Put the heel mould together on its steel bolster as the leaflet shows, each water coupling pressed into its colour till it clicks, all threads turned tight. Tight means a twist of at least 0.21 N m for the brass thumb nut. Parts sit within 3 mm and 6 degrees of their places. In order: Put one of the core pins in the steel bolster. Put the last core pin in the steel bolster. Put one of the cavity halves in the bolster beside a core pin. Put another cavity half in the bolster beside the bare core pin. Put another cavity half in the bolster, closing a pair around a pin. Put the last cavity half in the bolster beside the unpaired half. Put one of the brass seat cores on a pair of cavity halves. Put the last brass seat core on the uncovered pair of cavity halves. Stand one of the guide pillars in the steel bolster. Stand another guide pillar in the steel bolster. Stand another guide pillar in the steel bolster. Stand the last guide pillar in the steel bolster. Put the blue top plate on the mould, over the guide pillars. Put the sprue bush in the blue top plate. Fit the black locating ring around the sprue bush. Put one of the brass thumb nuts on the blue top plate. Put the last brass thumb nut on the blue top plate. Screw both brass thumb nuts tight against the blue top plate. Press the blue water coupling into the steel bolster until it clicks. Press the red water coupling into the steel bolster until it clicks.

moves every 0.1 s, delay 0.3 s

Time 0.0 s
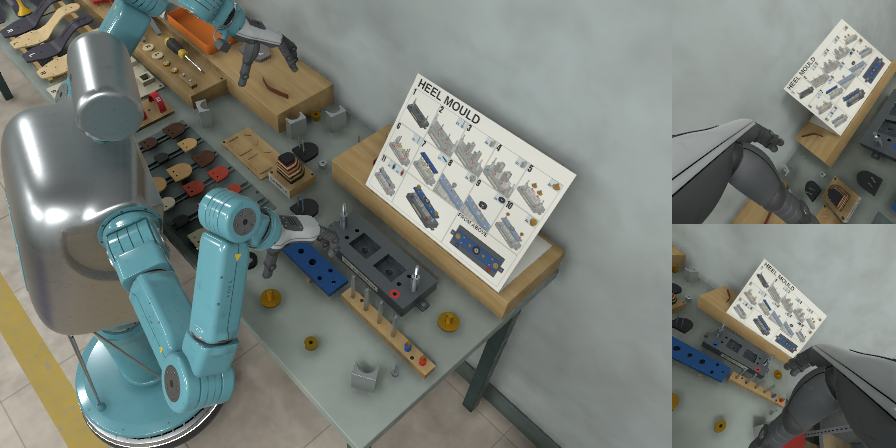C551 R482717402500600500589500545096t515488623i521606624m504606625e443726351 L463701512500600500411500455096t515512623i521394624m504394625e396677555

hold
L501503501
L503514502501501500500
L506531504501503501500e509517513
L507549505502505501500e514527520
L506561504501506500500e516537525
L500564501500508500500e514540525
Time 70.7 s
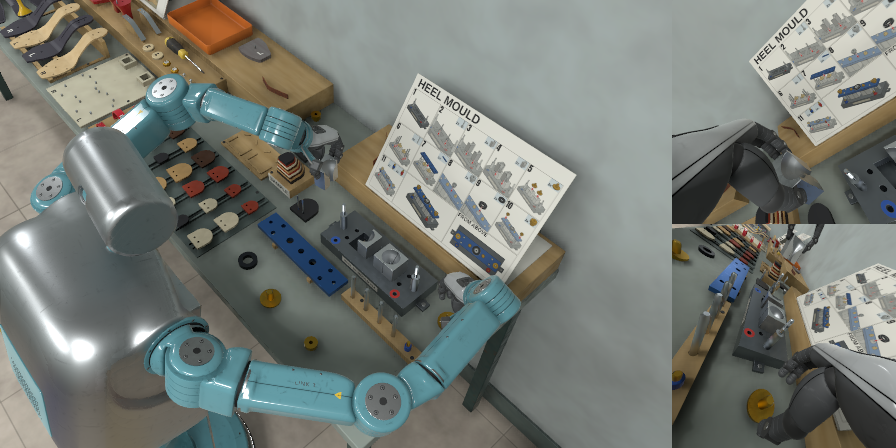C551 R560781415500600500482500598063t515508625i524585625m506586625e515739345 L495745485504600506438507422044t515484625i524424626m507424625e414711499

L519538480500506499500
L511541488500503499500
L505537495
L502529498t504473494
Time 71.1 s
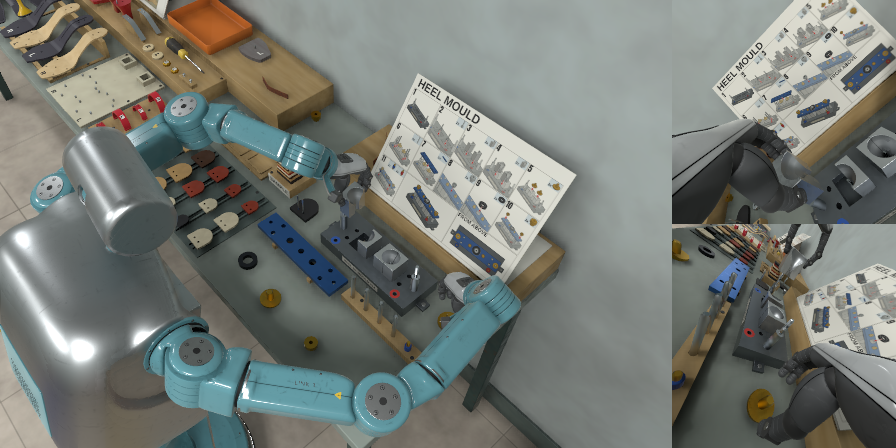C551 R560781415500600500482500598063t515508625i524585625m506586625e515739345 L508753470505600506426508433044t515484625i524424626m507424625e424715488

L500521499
L500516500
L500509500
hold
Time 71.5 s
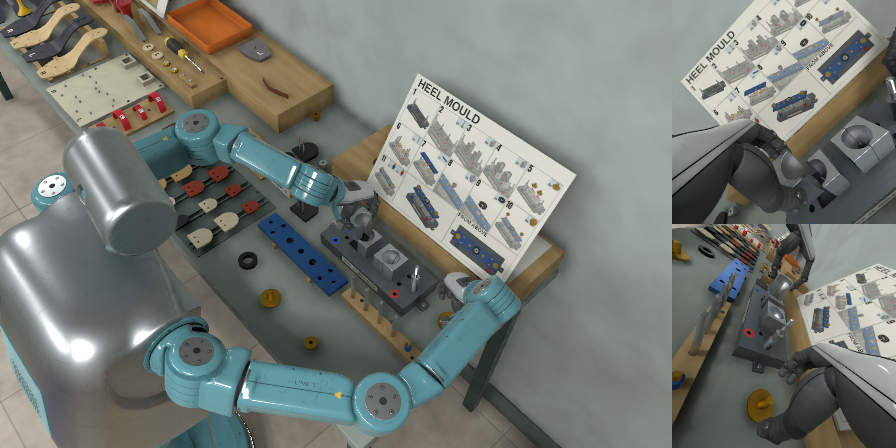C551 R560781415500600500482500598063t515508625i524585625m506586625e515739345 L512768466506600506425509435044t516484625i524424626m507425625e427723486

hold
Lt501473493
hold
hold
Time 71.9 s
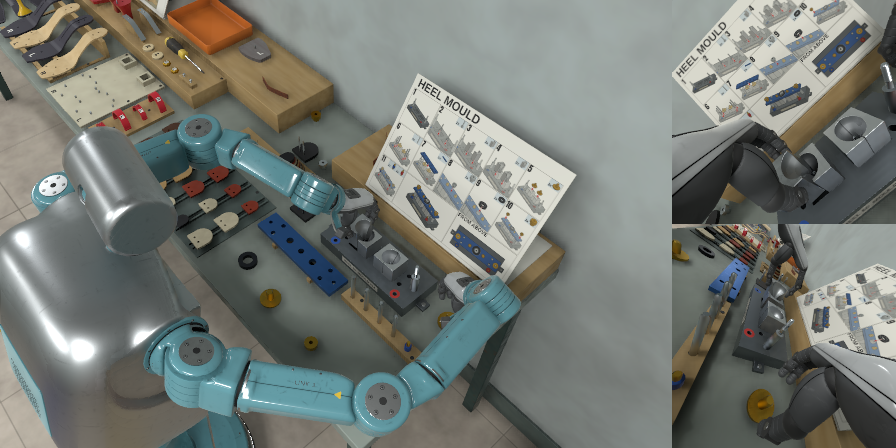C551 R560781415500600500482500598063t515508625i524585625m506586625e515739345 L512773466506600506425509435044t517484625i524424626m507425625e427726486

hold
L501500499500503500500e498495502
L503500499501506500500e498497502
L502502499501505500500
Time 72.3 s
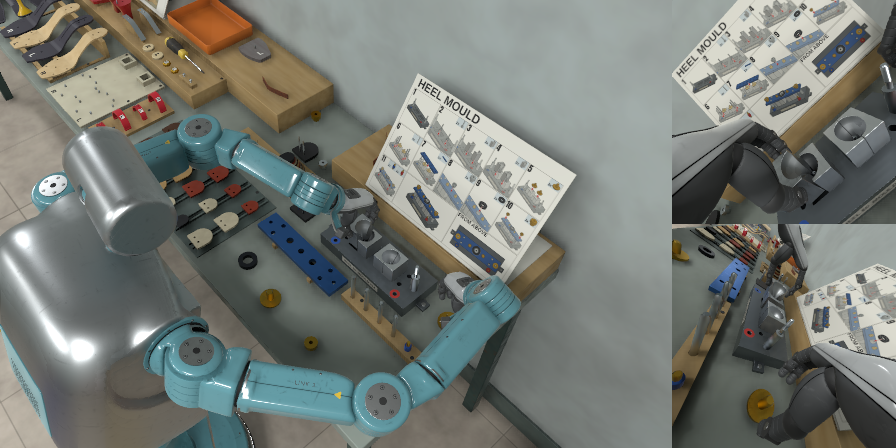C551 R560781415500600500482500598063t515508625i524585625m506586625e515739345 L512773466506600506425509435044t517484624i524424626m507425625e427726486

L501503500
L500505500
L500504500
L499503499
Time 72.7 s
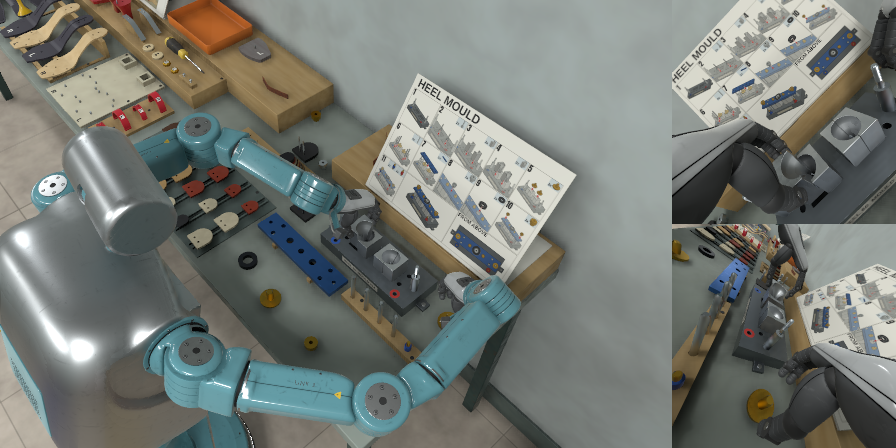C551 R560781415500600500482500598063t515508625i524585625m506586625e515739345 L512773466507600506421509439044t517484624i524424626m507425625e427726487

L498502499499500500500
L500503500498500502500
L502505502496500504500
L503507502496500504500t500473494
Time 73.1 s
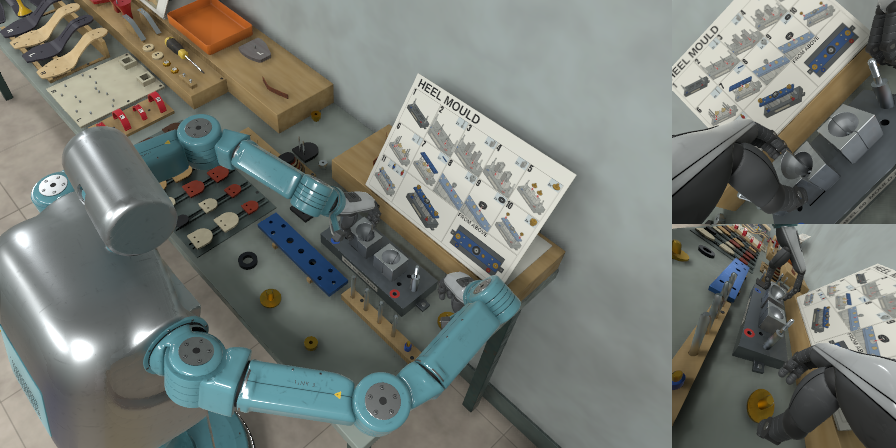C551 R560781415500600500482500598063t515508625i524585625m506586625e515739345 L512775466507600506421509439044t517484624i524424626m507425625e427727487

L502508502497500504500
L501506502
L501505501
L500503501
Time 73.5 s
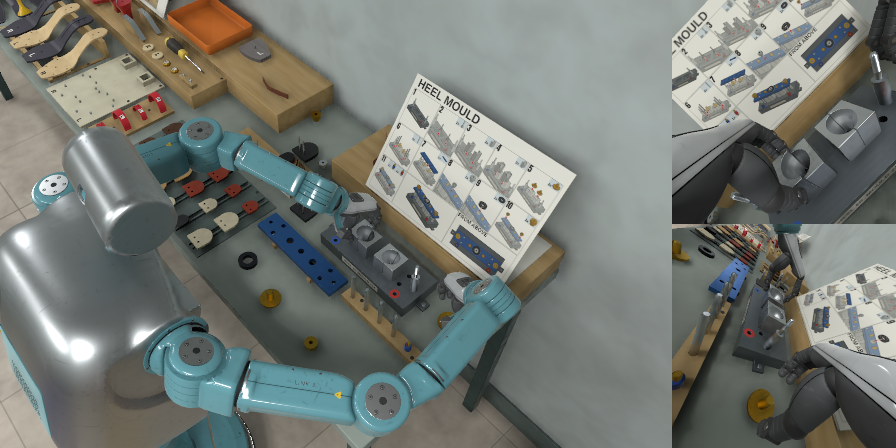C551 R560781415500600500482500598063t515508625i524585625m506586625e515739345 L513778466502600501421502439044t516484624i524424626m507425625e427728486

hold
hold
hold
hold
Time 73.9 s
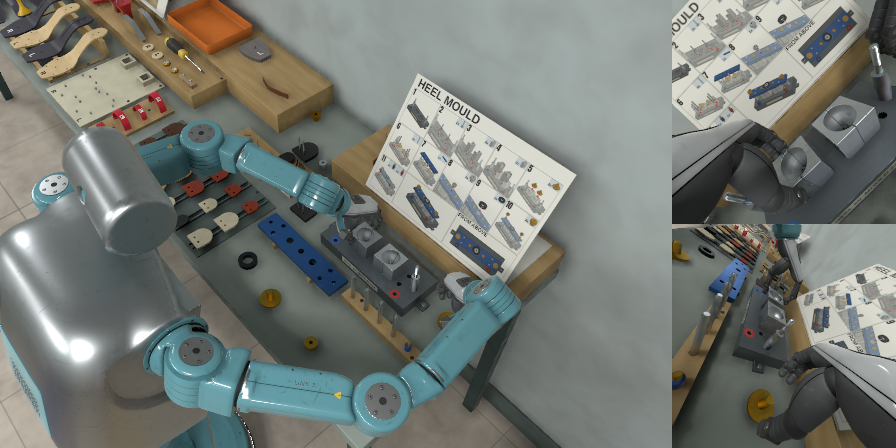C551 R560781415500600500482500598063t515508625i524585625m506586625e515739345 L513780466500600501421501439044t516484624i524424626m506425625e428730486

Rt500505500i500493500m500494500 Lt500486498i499507499m500506499
Rt500510500i500488500m500489500 Lt499500500i500501500m500501500
Rt500511500i500488500m500488500 Lt500501500i500499500m500499500
Rt500510500i500495500m500495500 Lt500501500i500498500m500498500
Rt500503500i500497500m500496500 Lt500501500i500498500m500497500
Rt500503500 L500498500t500502500i500497500m500497500
Rt500502499i499498500m500497499 L500492500t499507500i500492500m500492500
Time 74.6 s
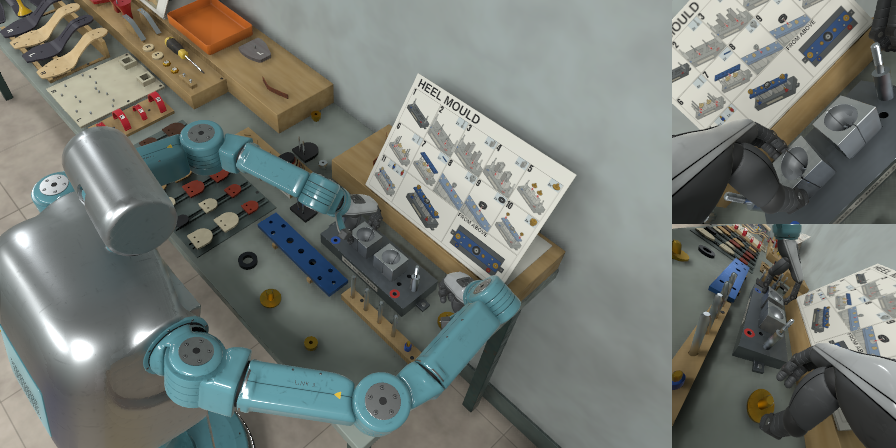C551 R560781415500600500482500598045t515516625i524575625m506576625e515739345 L513780467500600501421501439047t516486625i524424626m507424626e428730486

Rt500511497i499494499m500494498 L500486499t499507500
Rt500503499i500499500m500498500 L500481499t499504500
Rt500508499i500497500m500497500 L497480497500502500500
Rt500495501i500503500m500503501 L485483489499510500500m500499500e490488515
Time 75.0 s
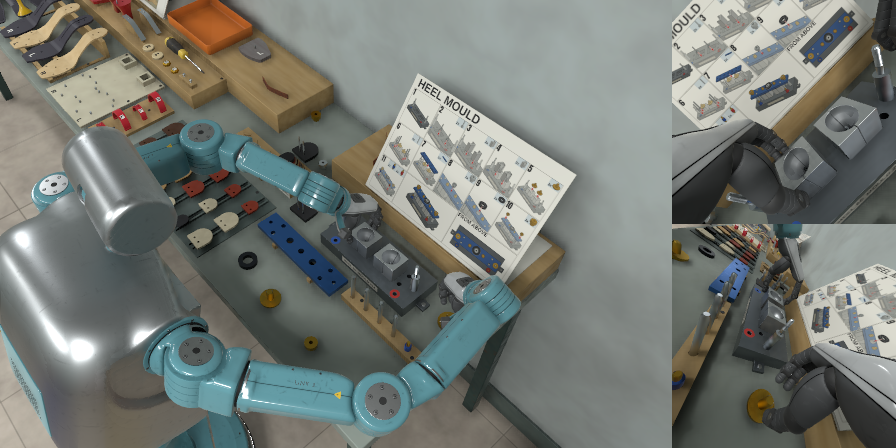C551 R560781415500600500482500598037t515521625i524572625m506572625e515739345 L513778467500600501421501439054t516489625i524419626m507420626e428729486

Ri500502500 L472487481500519500500e482490526
L463496476500525501500t500499500e478497530
R500500500 L460502473500528501500e476502529
L458506471500530501500e477505526
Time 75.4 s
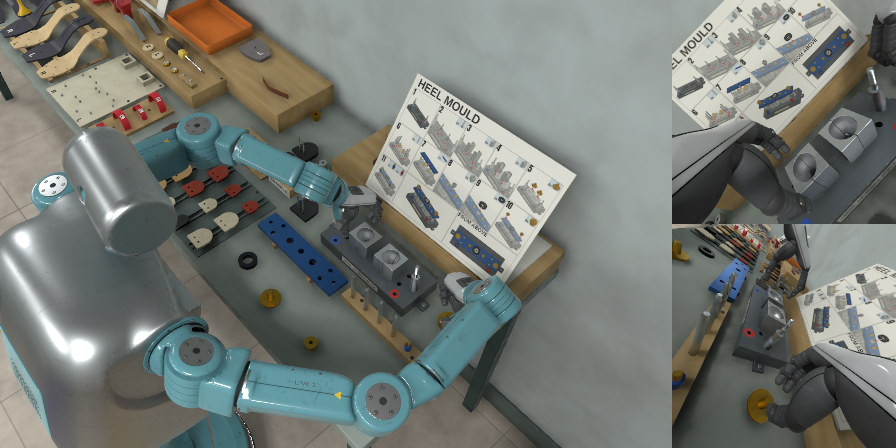C551 R560781415500600500482500598027t516527623i524570625m506569625e515739345 L511770464501600500417501444063t516493625i524414626m507415626e426725488

L457507470499530501500e478506522
L457508471499530501500
L458507471500529501500
L458507471500529501500
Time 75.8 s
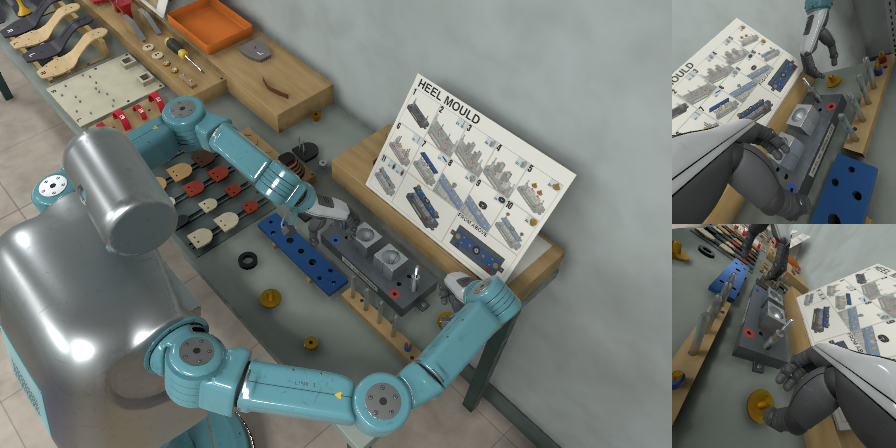C551 R560781415500600500482500598035t515522624i524572625m506572625e515739345 L494770454501600501402501480063t515492625i524414626m507414626e417724500

L459508471499530501500
L460511472499528501500e490507508
L464514475500525501500e493507506
L476516483500517501500e496509503
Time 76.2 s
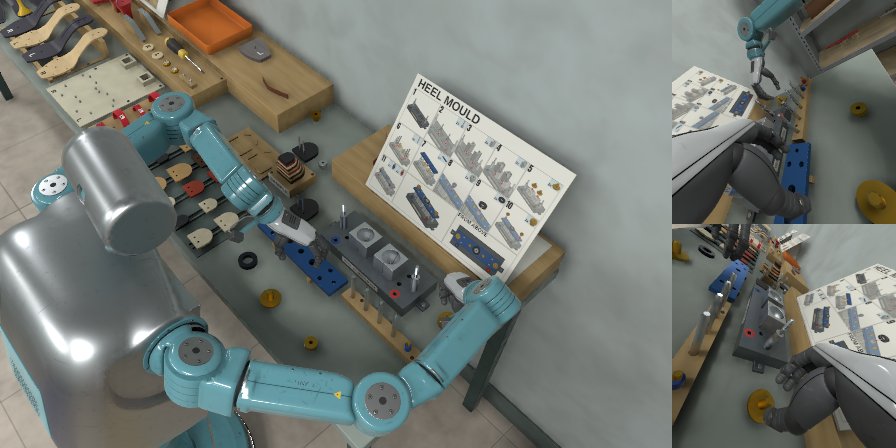C551 R560781415500600500482500598035t515522624i524572625m506572625e515739345 L476773442501600501403501522063t515492625i524414626m507414626e409727507

L488516492499508501500
L496511498
L499504500500501501500
hold
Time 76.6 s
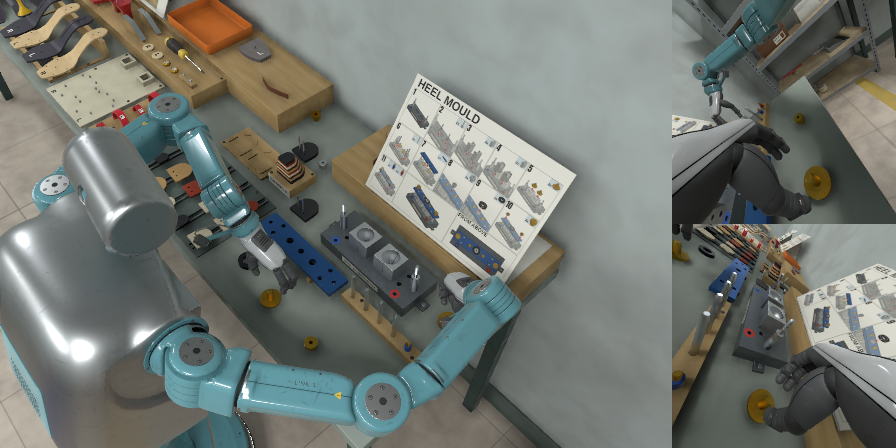C551 R560781415500600500482500598035t515522624i524572625m506572625e515739345 L462778432501600501416500554063t515492625i524414626m507414626e406731510

L501500499500500500500
hold
L500500500
hold
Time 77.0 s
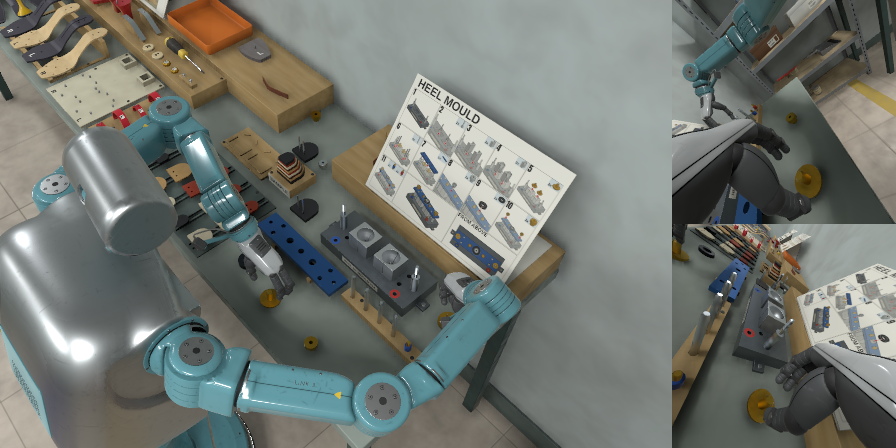C551 R560781415500600500482500598035t515522624i524572625m506572625e515739345 L461781431500600500418500557063t515492625i524414626m507414626e406732510

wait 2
R500505500t500504500i500496500m500495500 L500501500t500496500i500503500m500505500
R500509500
R500512501 L500502500i500503500m500505500
R500512501t500503500i500496500m500495500 L500502501t499496500i500504500m500505500
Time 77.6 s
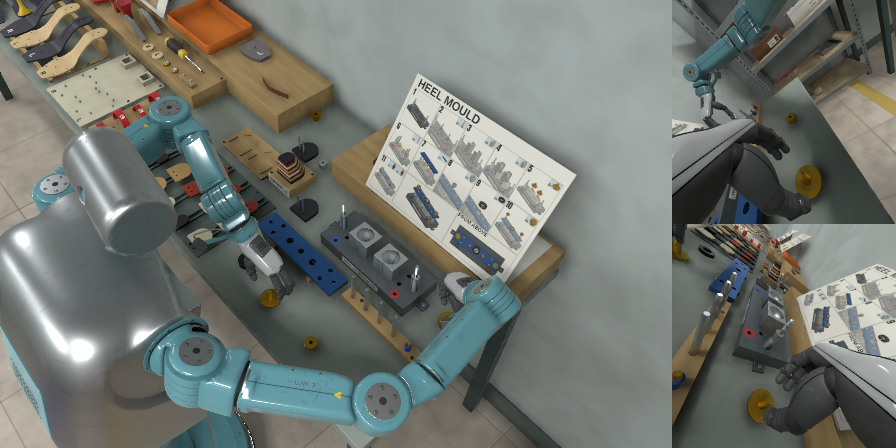C551 R560781415500600500482500598035t515522624i524572625m506572625e515739345 L461781431500600500417500556063t516492625i524414626m507414626e406733510

R500512500t500503500 Li500504500m500505500
R500511500i500496500m500495500 L500501500t500496500i500504500m500506500
R500508500t500503500i500496500m500495500 L500502500t500496500i500506500m500506500
R500505500t499503500m500495500 Lt500496500i500506500m500506500
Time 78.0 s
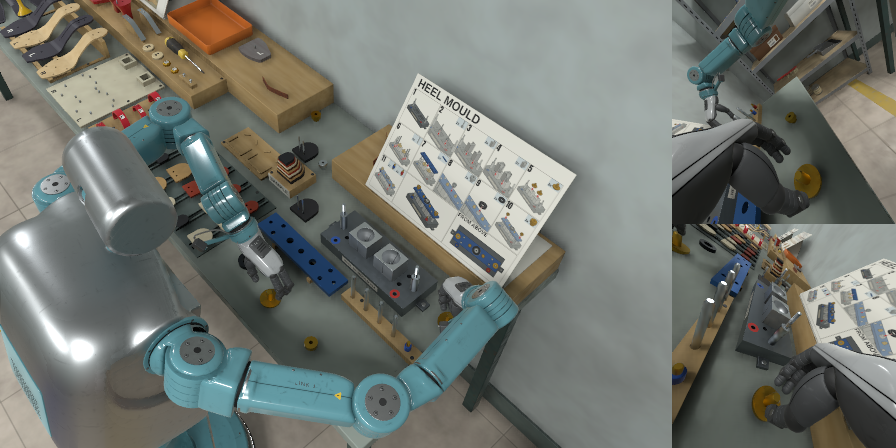C551 R560786415500600500482500598025t516526624i524567625m506565625e515741345 L461782432500600500417500556053t515488625i524419626m507421626e406733510

Rt499503500i500496500m500495500 L501501500t500496500i500506500m500506500
Rt500503500i500496500m500495500 L501502500t500495500i500507500m500506500
Rt500503500i500496500m501500500 L500505500t500495500i500507500m500506500
Rt500504500i500496500 L499508500t500495500i500507500m500506500
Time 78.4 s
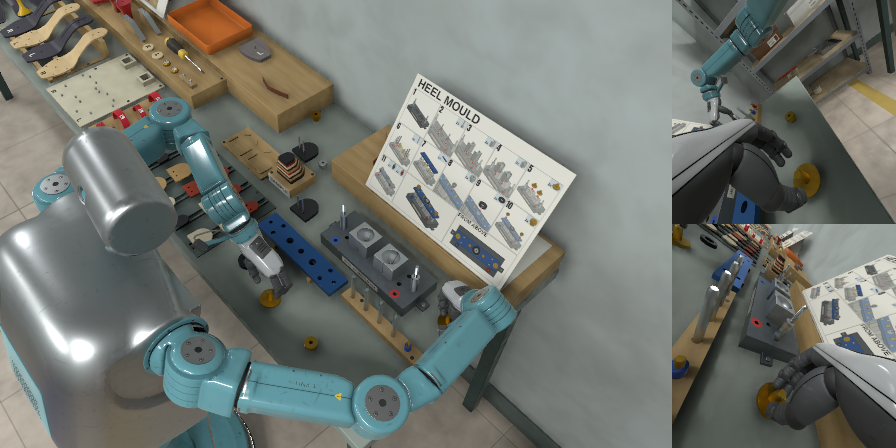C551 R560789415500600500482500598017t515529624i524562625m506560625e514743345 L461782432500600500417500556041t515483625i524425626m507428626e406734510

Rt500499500i500496500 L500509500t500495500i500507500m500506500
Ri500496500m500501500 L500510500t500494500i500507500m500506500
Rt500502500i500499500m499498500 L500510500t500494500i500507500m500506500
Rt501507499i499498499m499496499 L500509500t500494500i500507500m500506500
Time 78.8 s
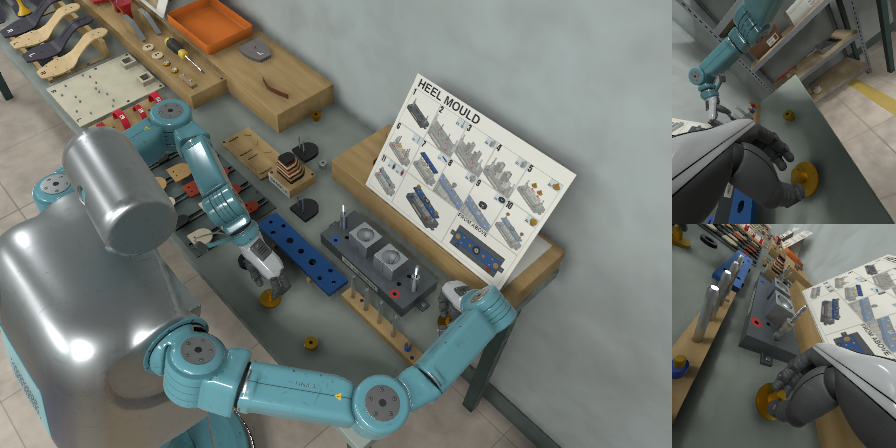C551 R560789415500600500482500598012t515532624i524558625m507559625e514743346 L461785432500600500417500556028t515478625i524434626m507436626e406735510

Ri499499499 L500506500t500494499i500507499m500506499
Ri499498499m500497499 L500504500t500494499i499502499m500506499
Rt500506499i499496499m500497499 Lt500494500m500506500
Rt500507498m500496498 Lt500497499i499503499m500501499
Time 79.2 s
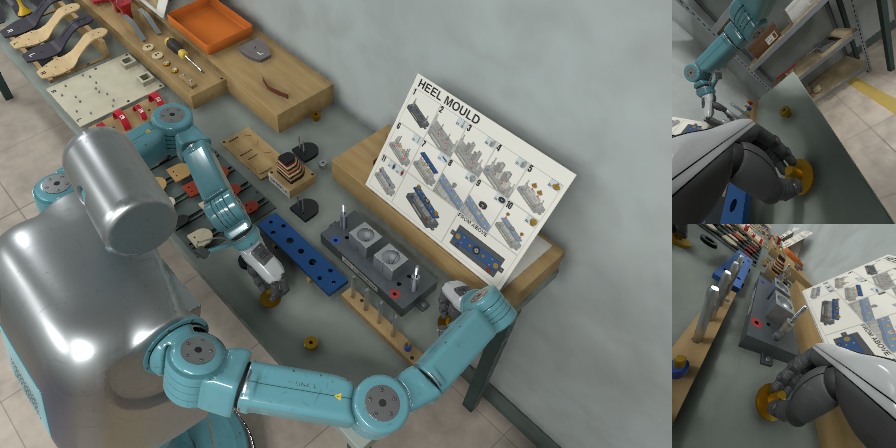C551 R560789415500600500482500598010t515532624i524557625m506557625e514743345 L461789432500600500417500556014t515471625i524441626m507443626e405738509

Rt500508497 Lt500493498i499507499m499502498
Lt501489496i499508498m499504496
Rt501508498 Lt500492498i499506498m500503498
hold
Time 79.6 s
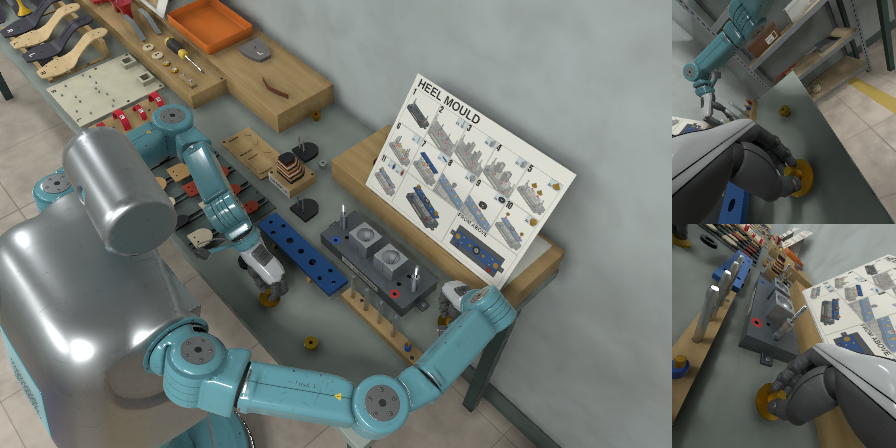C551 R560789415500600500482500598009t515533624i523556625m506557625e514743345 L461789432500600500417500556010t515469625i524443626m507446626e405738509

R500498500 L500499500
R500488500 L499490502t501492498
R499474501 L498479505500499500500
R497460503 L496469514500497500500t501490497m499503499
